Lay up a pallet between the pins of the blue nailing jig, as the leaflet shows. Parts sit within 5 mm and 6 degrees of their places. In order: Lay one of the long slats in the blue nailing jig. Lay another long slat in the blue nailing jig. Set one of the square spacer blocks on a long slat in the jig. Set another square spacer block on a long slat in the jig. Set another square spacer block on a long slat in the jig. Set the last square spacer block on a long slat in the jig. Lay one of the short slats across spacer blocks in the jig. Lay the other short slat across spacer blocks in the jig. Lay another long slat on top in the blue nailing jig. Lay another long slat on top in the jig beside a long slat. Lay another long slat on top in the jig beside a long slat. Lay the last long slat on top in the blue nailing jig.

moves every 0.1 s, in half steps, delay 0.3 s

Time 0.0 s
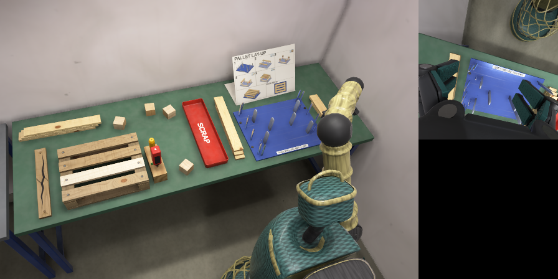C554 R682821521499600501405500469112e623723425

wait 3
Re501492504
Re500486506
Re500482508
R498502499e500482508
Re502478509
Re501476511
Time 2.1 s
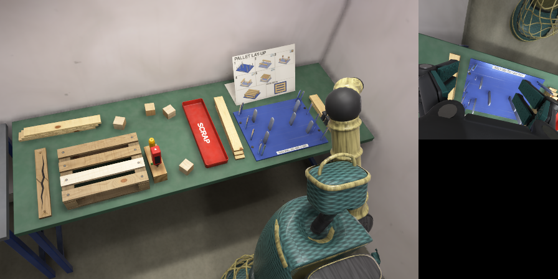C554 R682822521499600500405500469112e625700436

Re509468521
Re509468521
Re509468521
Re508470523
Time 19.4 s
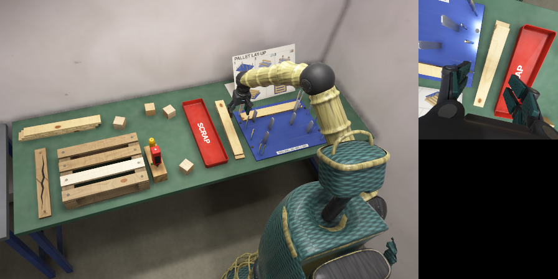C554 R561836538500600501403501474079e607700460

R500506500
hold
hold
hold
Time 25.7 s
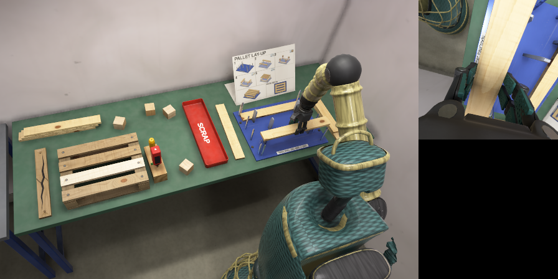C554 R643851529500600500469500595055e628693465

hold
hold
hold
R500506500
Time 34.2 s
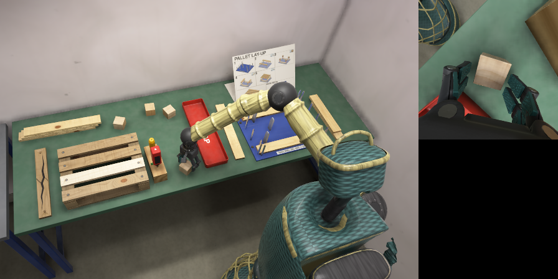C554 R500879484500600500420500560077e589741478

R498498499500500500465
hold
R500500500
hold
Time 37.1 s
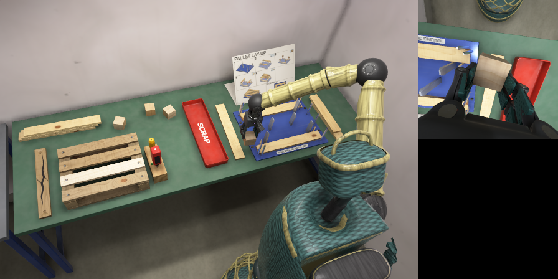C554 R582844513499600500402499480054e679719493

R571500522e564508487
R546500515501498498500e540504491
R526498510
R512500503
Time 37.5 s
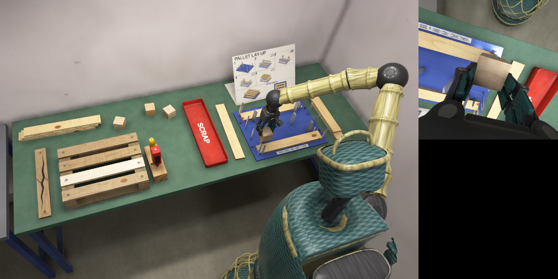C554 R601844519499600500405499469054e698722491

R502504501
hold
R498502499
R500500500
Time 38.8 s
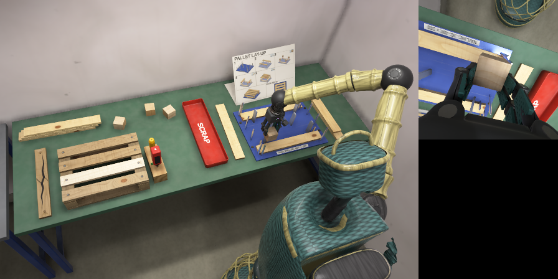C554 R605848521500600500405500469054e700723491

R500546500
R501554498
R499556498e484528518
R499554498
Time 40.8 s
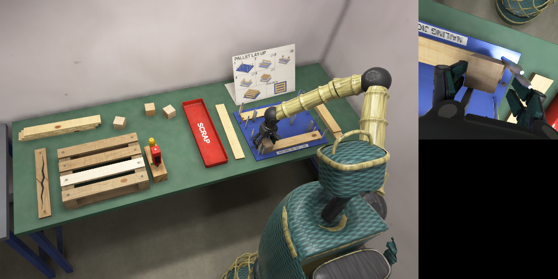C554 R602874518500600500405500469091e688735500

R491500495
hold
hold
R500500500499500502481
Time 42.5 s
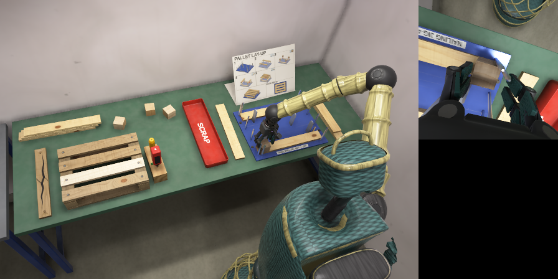C554 R601863515499600500405499469072e692729496

R483470510501502498500e493490496
R470468517501504498503
R456460525500510500500
R441450533500516500503
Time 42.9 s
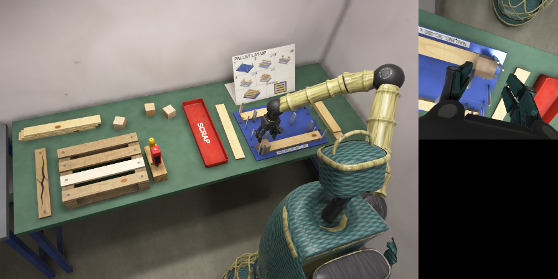C554 R599853516500600500405500469072e693725494

R431442539500522500500e449484502
R425440543500524500500e445486503
R425440543500526500500e440486500
R425442543500526500500e438488499
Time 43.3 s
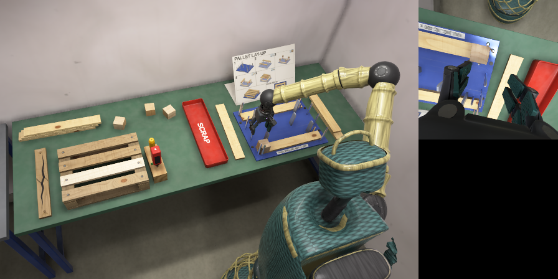C554 R587843523500600500402500480076e685721494

R426442541500524500500e438490499
R430444541502522501503e438490497
R441454533502516501500e449494498
R453462526502510501500e459498499
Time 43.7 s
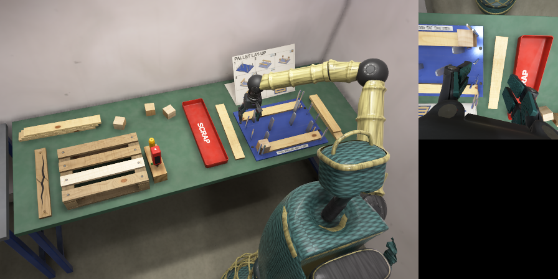C554 R571830532500600499400500499076e671719494

R467476520502506501500
R480486511
R492492506
hold
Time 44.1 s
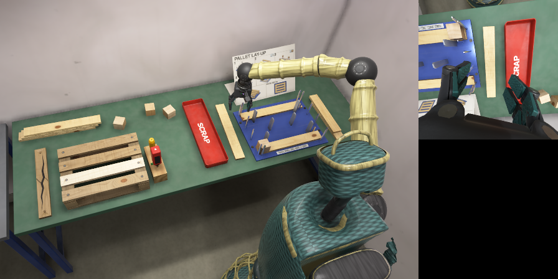C554 R561821538500600500400500508079e662718493

hold
R499500498
hold
hold
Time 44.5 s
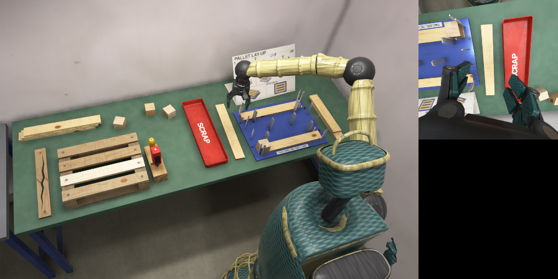C554 R560820539500600500400500508079e661718493

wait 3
B500500503
B500500512
B500500524
R494500498 B500500536
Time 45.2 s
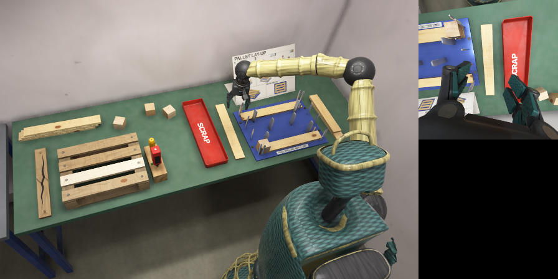C554 R559820539500600500400500508079e660718493

B500500548
R494500498 B500500558
B500500565
B500500571
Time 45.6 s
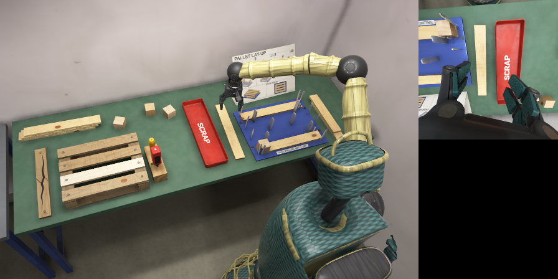C554 R543820533500600500400500500079e645718497

R499498497 B500500576
B500500577
B500500576
R498500499 B500500572
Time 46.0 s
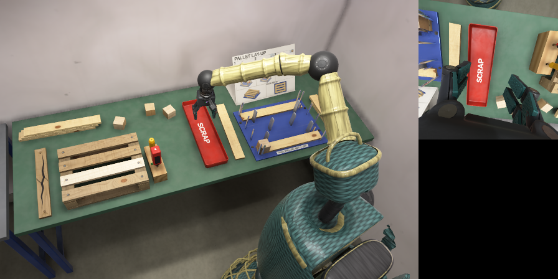C554 R508821514500600500402500480079e613718499

B500500567
B500500560
R503498500 B500500550
R504498502 B500500539
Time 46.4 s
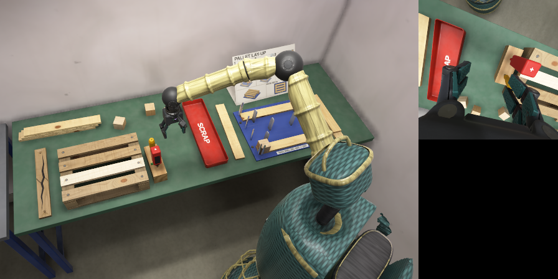C554 R473820485500600500409500458079e580718494

B500500527
R502500503 B500500514
R502500503 B503500504
B512500500
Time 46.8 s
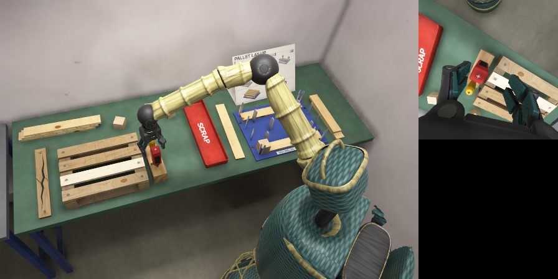C554 R456820463500600500416500446079e563718488

B523500499
R495506504499500498500 B533500499
B542500499
R498500501 B549500499
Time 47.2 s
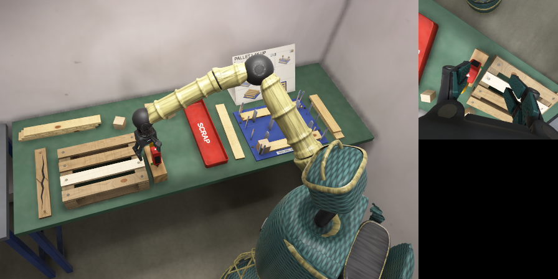C554 R452820463499600501417500445079e558717491

B554500499
B557500499
R497502500 B557500500
B555500500
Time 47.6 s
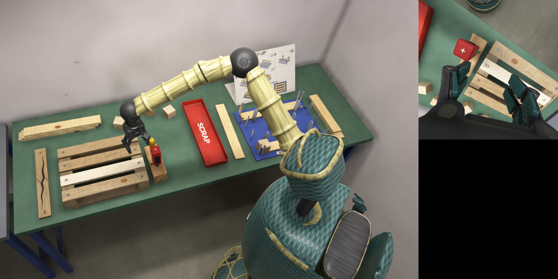C554 R436820474500600500416500445079e541718503

B549500500
B542500500
B533500500
B522500500
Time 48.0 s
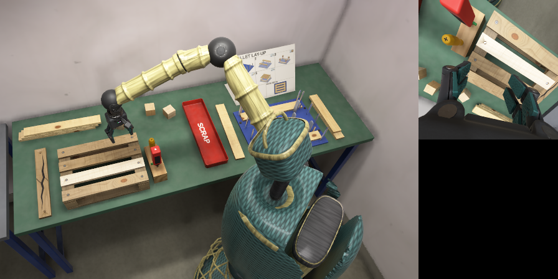C554 R416821488500600500416500445079e522718515

B511500500
B503500493
B500500477
R504498502 B499500460
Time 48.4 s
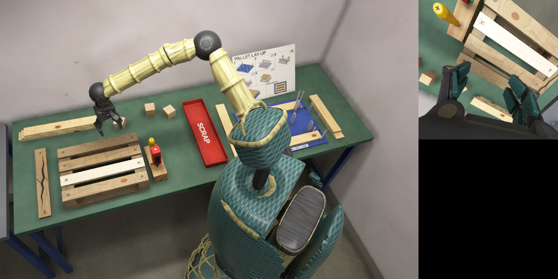C554 R405821495501600500416500445079e513718521

B499500447
R504500505 B500500439
B500500437
B499500442
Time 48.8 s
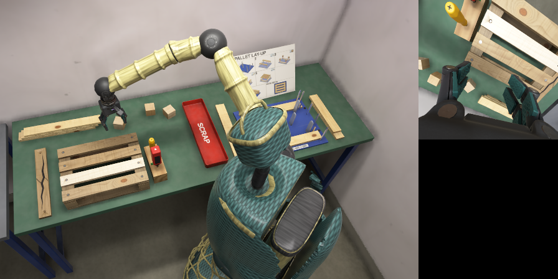C554 R416821508501600500412501452079e529718526

B499500452
B500500468
R497500498 B500500486
R494502495
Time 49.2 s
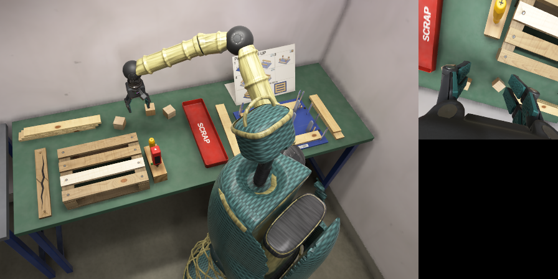C554 R442820534500600500405500469079e555718531

R494500495
hold
hold
hold
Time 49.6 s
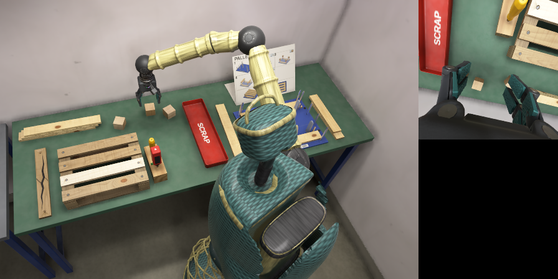C554 R447821538500600500404500473079e558718531

hold
hold
hold
hold
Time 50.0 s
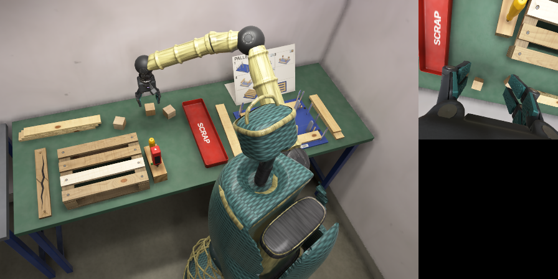C554 R447820539500600500404500473079e558718531

R492506501
R482514501
R465526504500504500500
R447536508500508500500
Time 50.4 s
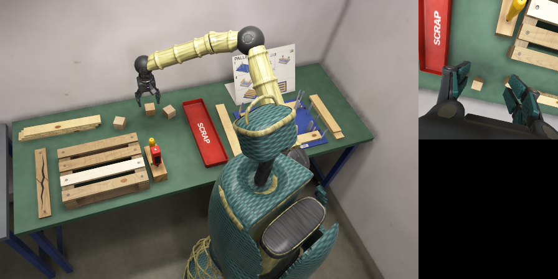C554 R447820538500600500404500473079e557718531

R430552511500514500500e428548494
R419562512502518501500e418558489
R416570513502522501500e415564484
R416572513502524501500e414570481
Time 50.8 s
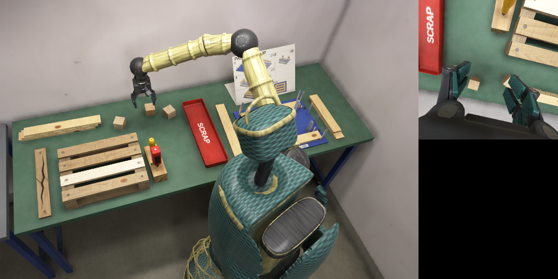C554 R438827540500600500403500477079e546725530

R417574511502524501500e414576479
R420576511502522501500e419578475
R424582511503522502500e423584473
R434584511503522502500e433586473
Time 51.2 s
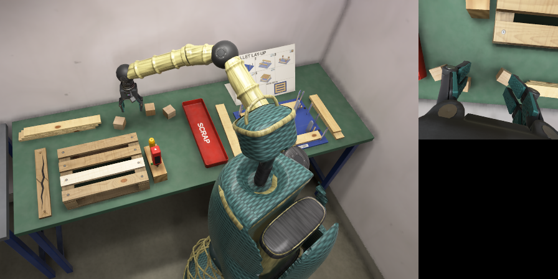C554 R420842543501600499400501493079e527741526

R452578507502516501500e448580479
R466566505502510501500
R483546503
R494530501
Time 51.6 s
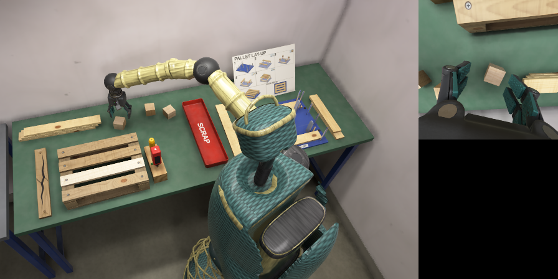C554 R404860545501600499400501509079e512760520

R500516500
R500508500
R500504500
hold
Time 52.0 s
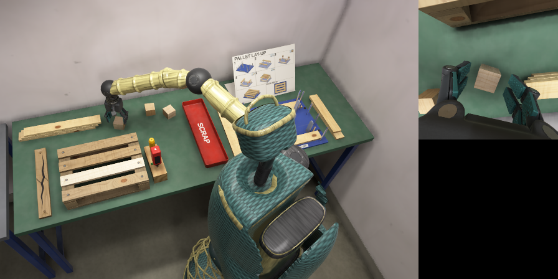C554 R401869545501600500401501512079e508766519

hold
hold
hold
hold
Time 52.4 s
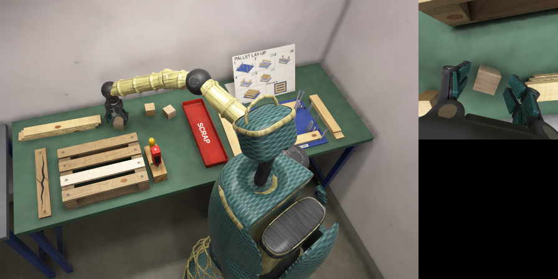C554 R401870545500600500401500512079e508766519

R502500501
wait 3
R499502504500502500500
R498506509
R500518507
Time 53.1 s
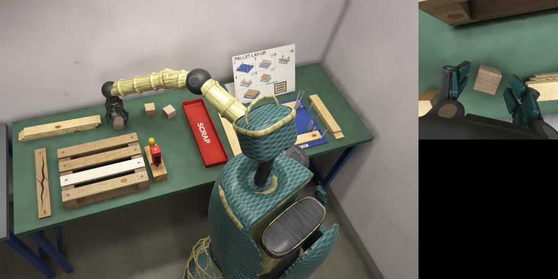C554 R401870545500600500401500512079e509766519

R499530504499502502500
R499534502
R500528500
R500518500
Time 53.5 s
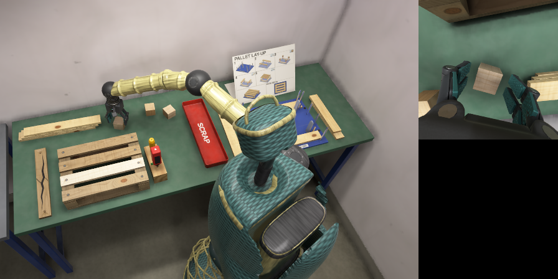C554 R401874547500600500401500513079e508769519

R500512500
hold
R500502497
R500500497500500500464
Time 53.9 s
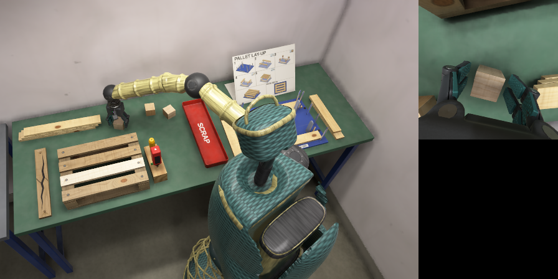C554 R401878547500600499401500514079e507773519

R501500498
hold
hold
hold
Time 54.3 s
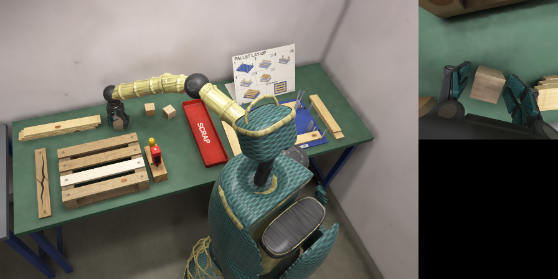C554 R401879547500600499401500514058e507773519

hold
R500492500
R500478500
R502456501e509472504
R507438500e518458509
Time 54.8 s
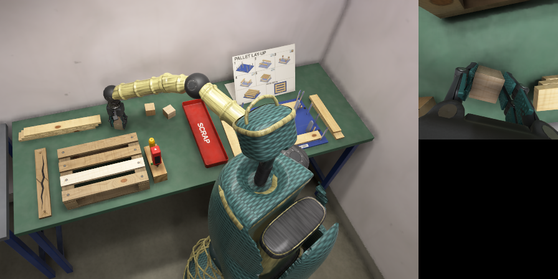C554 R401878547500600499401500514054e507772519

R525422503e533436517
R544416505501498498500e548420523
R566418509500496500500
R582432511498494499500
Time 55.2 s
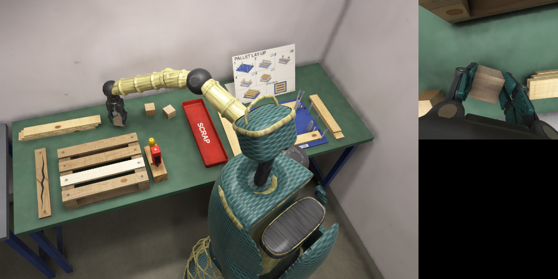C554 R403866547500600500401500514054e511763521

R595446513498494499500
R600458512498494499500e590434536
R602468513498492499500e591444535
R607476514500490497500e591452532
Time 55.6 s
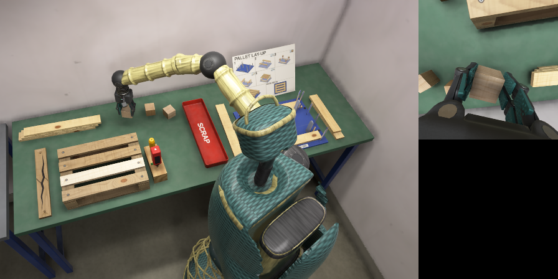C554 R420851550499600501401499510054e527743528

R609482514500490497500
R608488512498492499500
R609490514498492499500e592468523
R609494514498492499500e594476524
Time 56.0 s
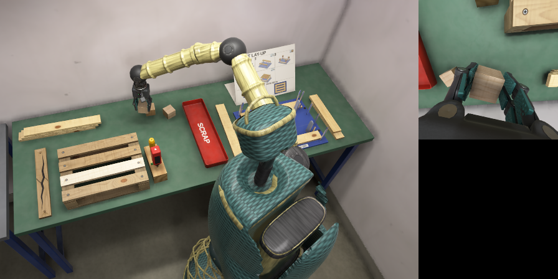C554 R442846553499600501400499503054e547732535

R609498514500490497500e595478520
R609498514500490497500e593480516
R609500511498492499500e595484513
R608498512498492499500e596486511
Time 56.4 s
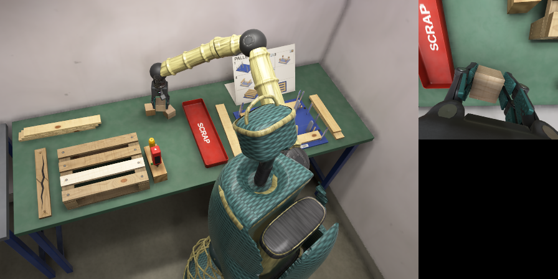C554 R466844556499600501400499497054e568725540

R609498514500492497500e596490508
R609500514500492497500e598492505
R608500512498490499500e600496502
R608498512498490499500e603500499
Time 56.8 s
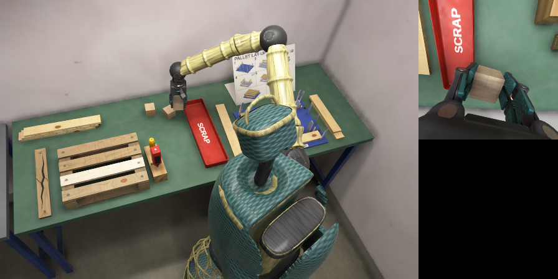C554 R489844559499600500400499491054e589722542

R608500512500492497500e602502496
R608500512501492498500e603506492
R607498514501490498500e606508488
R609498514500490497500e606514484
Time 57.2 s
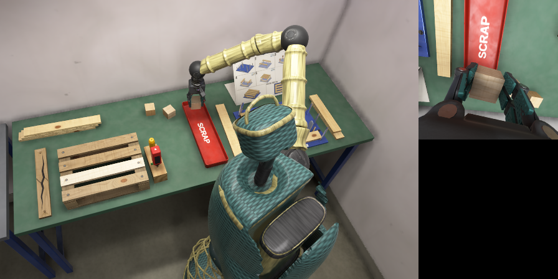C554 R513844562499600500401499484054e612722542

R609500514500492497500e609518481
R608500512498492499500e609524476
R608498512498492499500e607526472
R608500512500492497500e608532468
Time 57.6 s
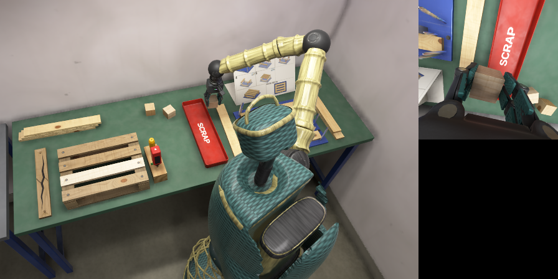C554 R536844565499600500403499477054e636725539

R609498514501494498500e609540464
R607500514501494498500e607546460
R601498512e598548458
R593500512501496496500e587548460
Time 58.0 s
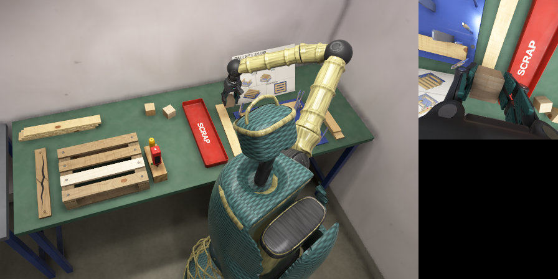C554 R560844568499600500404499472054e661733532

R573500509e567542467
R552500506e543526475
R538500503500500497500e515488479
R533498502e481424479
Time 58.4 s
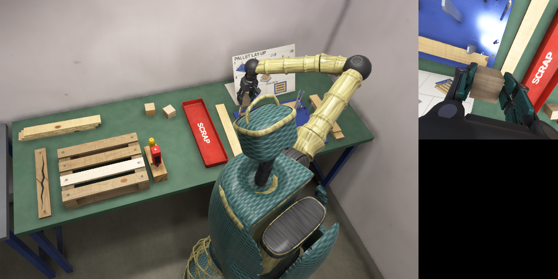C554 R579844571499600500405499469054e681744523

R529496501e454386478
R522494501e444390481
R510498500e456430490
R503500500e472464497
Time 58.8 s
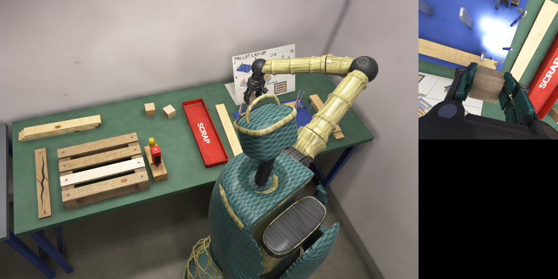C554 R587845572499600500405499469054e679732519

Re480478500
R504504501e481480499
Re488490499
hold
